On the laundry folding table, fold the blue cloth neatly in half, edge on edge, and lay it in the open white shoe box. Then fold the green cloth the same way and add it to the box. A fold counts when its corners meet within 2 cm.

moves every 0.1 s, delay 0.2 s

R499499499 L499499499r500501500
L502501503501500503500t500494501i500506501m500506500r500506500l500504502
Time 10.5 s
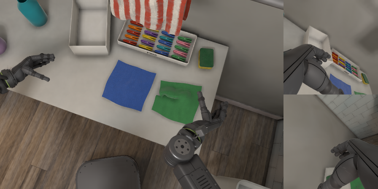C576 R554658289517517597588541478081t513490603i518589604m503590605r489590602l476588586e553629186 L418681323597525497504475403080t513510603i518411604m503411605r489410602l476412586e351711247

L506503508503501509500t500489501i500511501m500512500r500512500l500509504
L511506515505501515500t500489501i500513501m500512500r500512500
L515508520506501519500t500489500i500510500m500511500r500511500
L517509523507501521500t500488501i500505501m500502500r500505500l500504502
L518510524507502522500t500499500i500501500m500502500r500502500l501505502
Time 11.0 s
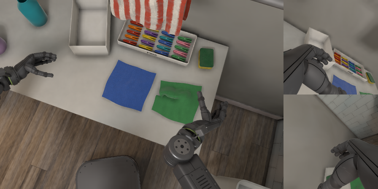C576 R553658289517517597588541478081t513490603i518589604m503590605r489590602l476588586e553629186 L420682326594534498505479402064t513500605i518423606m503422605r489422602l476420589e353709249

R500499498 L518510524507502523500t500496500i500501500m500501500r500502500
L518510524507502523500t501483498i500509499m500506499
L518510523508501523500t500500499i500500499m500502500
L518510524508501523500t500495500i500503500m500504500
L518510524508501523500t499510500i500496500m500499500
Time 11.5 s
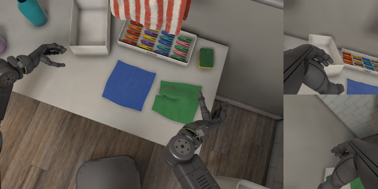C576 R554658289517517597588541478081t513490603i518589604m503590605r489590602l476588586e553629186 L427687336579561500507490401044t513486605i518431606m503427605r490427602l477425592e360700257

L519510524508501523500e526473516
L519510524508501523500m500499500e526470515
L519511524508501523500e528469514
L518511522507501523500e531474511
L516510520507501523500
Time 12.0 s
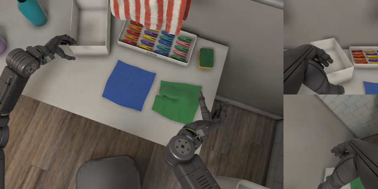C576 R554658289517517597588541477081t513490603i518589604m503590605r489590602l476588586e553629185 L435693346557582506506503400053t512493604i518428605m503427605r490427602l477426592e370690263

L514510517507502523500
L512509514508502523500
L511512514507501519500
L510516516505501513500
L509523518e531493503
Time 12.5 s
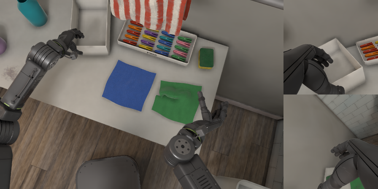C576 R554658289517517597588541478081t513490603i518589604m503590605r489590602l476588586e553629185 L440698354529595514500514401054t512494604i518427605m503428605r490427602l477426592e382682267

L507529519e530493502
L504531517e527494501
L501529514e524498499
L499520509e518500499
L499511504
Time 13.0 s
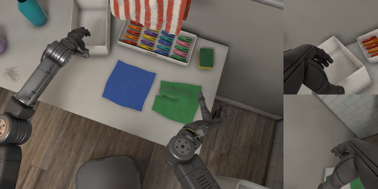C576 R554659289517517597588541477081t513490603i518589604m503590605r489590602l476588586e553629186 L444708362521596516498517401054t512494604i518427605m503428605r490427602l477426592e394679267

hold
hold
L499500498
hold
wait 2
L499499497
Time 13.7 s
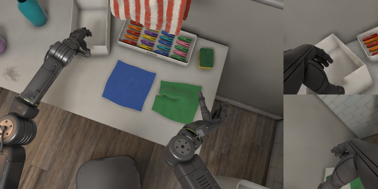C576 R554658289517517597588541478081t513490603i518589604m503590605r489590602l476588586e553629185 L444712364521596517498517402054t512494604i518427605m503428605r490427602l477426592e398679267

L498498497
hold
hold
hold
L499507497
L499515498e501503500
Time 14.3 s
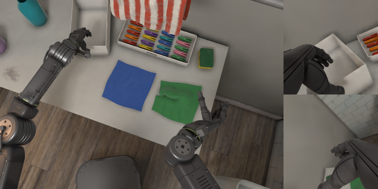C576 R554658289517517597588541478081t513490603i518589604m503590605r489590602l476588586e553629185 L443712364521596517498517402054t512494604i518427605m503428605r490427602l477426592e397679267

L499522498
L499524499
L499524498
L499522498
L499516498
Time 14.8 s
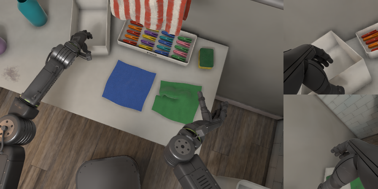C576 R554658289517517597588541478081t513490603i518589604m503590605r489590602l476588586e553629185 L443718364521596517498517402054t512494604i518427605m503428605r490427602l477426592e397681267

hold
hold
hold
hold
Lt500496500i500503500m500503500r500503500l500503500
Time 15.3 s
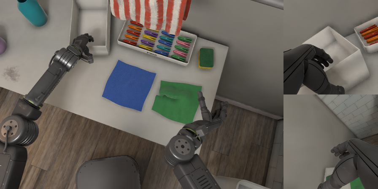C576 R554658289517517597588541478081t513490603i518589604m503590605r489590602l476588586e553629185 L443724364521596517498517402054t512494604i518427605m503428605r490427602l477426592e397684267

Lt500494500i500505500m500505500r500505500l500505500
Li500505500m500505500r500505500l500505500
Lt500495500i500505500m500505500r500505500l500505500
Lt500496500i500505500m500505500r500505500l500505500
Lt500496500i500505500m500505500r500505500l500505500
Lt500496500i500505500m500505500r500505500l500505500
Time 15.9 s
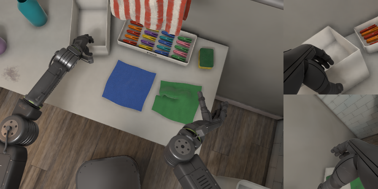C576 R554658289517517597588541478081t513490603i518589604m503590605r489590602l476588586e553629185 L443724364521596517498517402041t512488604i518433605m503434605r490433602l477432592e397684267

Lt500496500i500505500m500505500r500505500l500505500
Lt500496500i500505500m500505500r500505500l500505500
Lt500496500i500505500m500505500r500505500l500505500
Lt500496500i500505500m500505500r500505500l500505500
Lt500496500i500505500m500505500r500505500l500505500
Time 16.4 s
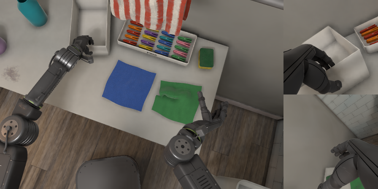C576 R554658289517517597588541478081t513490603i518589604m503590605r489590602l476588586e553629185 L443724364521596517498517402028t512482604i518441605m504441605r490441602l477440592e397684267

Lt500496500i500505500m500505500r500505500l500505500
Lt500496500i500505500m500505500r500505500l500505500
Lt500496500i500505500m500505500r500505500l500505500
Lt500495500i500506500m500505500r500505500l500505500
Lt500495500i500506500m500505500r500505500l500505500
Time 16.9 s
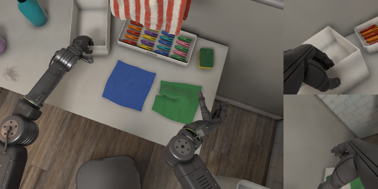C576 R554658289517517597588541478081t513490603i518589604m503590605r489590602l476588586e553629185 L443724364521596517498517402015t513477604i518448605m504449605r490448602l477448592e397684267

Lt500495500i500506500m500505500r500505500l500505500
Lt500495500i500506500m500505500r500505500l500505500
Lt500495500i500503500m500504500r500504500
Lt500495500i500501499m500503500
Lt500496498i500504498m500501499r500504500l500503500
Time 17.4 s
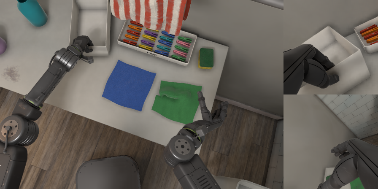C576 R554658289517517597588541478081t513490603i518589604m503590605r489590602l476588586e553629185 L443724364521596517498517402001t513470605i518456606m504456606r490456602l477455592e397684267

Lt501488495i499508497m500503498r500505500l500504500
Lt502481491i499511495m500504497
Lt503477491m500504498r501503498
Lt503478491r501504498
hold
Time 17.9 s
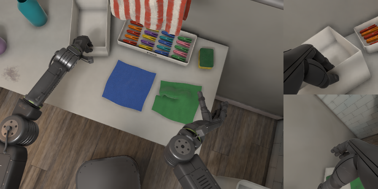C576 R554658289517517597588541478081t513490603i518589604m503590605r489590602l476588586e553629185 L443724364521596517498517402000t513470604i518459605m503459604r489460603l476459592e398684267

L497497497t502479491i499510496r500503498l501502499
L494495495500501500500r501504498
L486494492500504500500
L475495486500508500500
L466496482501512500500
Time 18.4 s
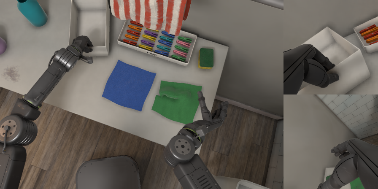C576 R554658289517517597588541478081t513490603i518589604m503590605r489590602l476588586e553629185 L443724363521596516498517402000t513469604i520458605m503458604r489460602l477459592e396684267

L461497478501514500500
L459498477500515500500
L459498477500515500500e448503487
L458499478500515500500
L458499479500515499500
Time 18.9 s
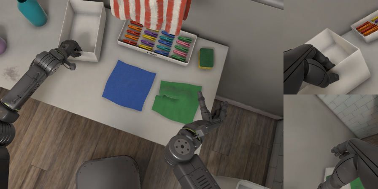C576 R554658289517517597588541478081t513490603i518589604m503590605r489590602l476588586e553629185 L430723356523596513482518403000t513469604i520458605m503459604r490460602l477460592e376686265

L457499480500516499500i497511495r500502499
L457498481500516500500
L457498481500516500500
L457499481500516500500
L457499482500516500500t500479491i495512494m501503498r501503498
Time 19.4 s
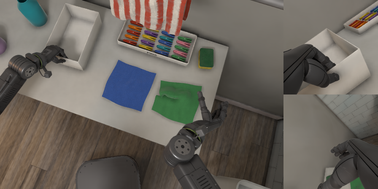C576 R554658289517517597588541478081t513490603i518589604m503590605r489590602l476588586e553629185 L413723349525596508462517409000t514469604i521458605m503459604r489460602l477460592e359688259

L457499483500517499500
L457499484500517499500
L457499484500517500500
L456499484500517500500i494513494r500502499l501500500
L457499484500518500500
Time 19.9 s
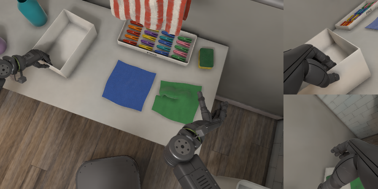C576 R554658289517517597588541478081t513490603i518589604m503590605r489590602l476588586e553629185 L396723343527596502443518420000t514469604i522459605m504459604r490461602l477460592e349691254

L456499485500518500500
L457499486500518500500i498512494r501503498
L459499487500517500500
L465499488500515500500
L474499491500512500500
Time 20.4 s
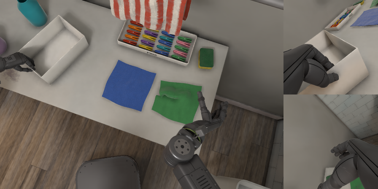C576 R554658289517517597588541478081t513490603i518589604m503590605r489590602l476588586e553629185 L379723337527596495425517436000t513468604i517457606m504458604r489461602l478460592e347691252

L485499494
Li500513495r500501500l499500500
hold
Li498515494m500504498
Li495516493r501502499
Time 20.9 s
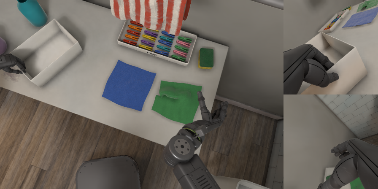C576 R554658289517517597588541478081t513490603i518589604m503590605r489590602l476588586e553629185 L371723335526596492418518446000t514467604i520456606m504458604r489461602l478460592e351687255

Li494517492
L500499498
L502501497500502500500i498514494e501494502
L502504496500505500500i500512495e505489504
L500503496501506500500e506486506
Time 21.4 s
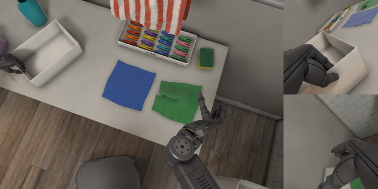C576 R554658289517517597588541478081t513490603i518589604m503590605r489590602l476588586e553629185 L371723335526596492418517446000t513468604i516457606m504459604r490461602l477460592e351687255

L499501497501504500500t500481492i498514494m500503499r500501499e505488505
Li497516493e503493503
L499499498
Lt499481492i499514494m500503498
hold
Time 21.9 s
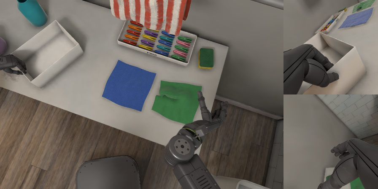C576 R554658289517517597588541478081t513490603i518589604m503590605r489590602l476588586e553629185 L371724334525596491415517450000t514468604i516456606m504459604r490461601l477460592e352683257

hold
Lt498480491i494516493
L501499498
L502499498
Li497513494m500502499
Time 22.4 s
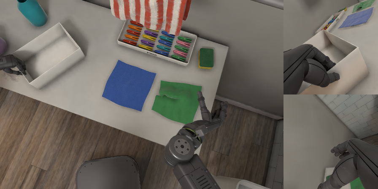C576 R554658289517517597588541478081t513490603i518589604m503590605r489590602l476588586e553629185 L371724334525596491415517450000t515469604i520457606m504459604r490461601l477460592e352683257

hold
hold
Li495515493
hold
Lt498485494i495513494m500502499
